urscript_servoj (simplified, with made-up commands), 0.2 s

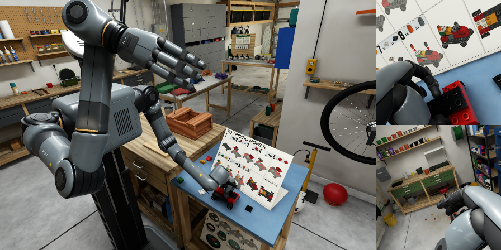R joints 78 17 -12 114 32 -114 101, 537 12 1608, 33 75 -57, 91 -41 -1, 96, tips 17 -13 122, 29 106 123, 6 107 125, -18 107 121. L joints 4 12 -12 82 -18 -96 113, 461 363 874, 2 -7 -100, 20 -98 7, 14, tips 17 -25 107, 26 -67 109, 6 -45 63, -14 -43 56. Torso joints 853. Base. Camera 832 -306 1687, -61 65 -46, 75 66 -7
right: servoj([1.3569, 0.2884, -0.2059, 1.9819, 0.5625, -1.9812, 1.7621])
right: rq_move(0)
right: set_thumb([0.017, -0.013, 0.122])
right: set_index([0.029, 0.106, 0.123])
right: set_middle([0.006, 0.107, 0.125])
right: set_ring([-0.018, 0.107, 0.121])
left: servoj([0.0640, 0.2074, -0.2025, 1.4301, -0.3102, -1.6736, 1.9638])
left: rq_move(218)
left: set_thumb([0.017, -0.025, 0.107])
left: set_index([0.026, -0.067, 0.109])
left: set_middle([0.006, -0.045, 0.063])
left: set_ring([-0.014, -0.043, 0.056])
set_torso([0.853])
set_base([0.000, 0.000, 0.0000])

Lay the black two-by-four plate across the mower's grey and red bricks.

right: servoj([1.3574, 0.2881, -0.2070, 1.9803, 0.5620, -1.9801, 1.7621])
right: set_index([0.029, 0.106, 0.124])
left: servoj([0.0652, 0.2085, -0.2017, 1.4253, -0.3085, -1.6712, 1.9634])
left: rq_move(255)
left: set_thumb([0.019, -0.034, 0.104])
left: set_index([0.025, -0.056, 0.104])
left: set_ring([-0.013, -0.043, 0.056])
set_base([0.000, 0.000, 0.0003])
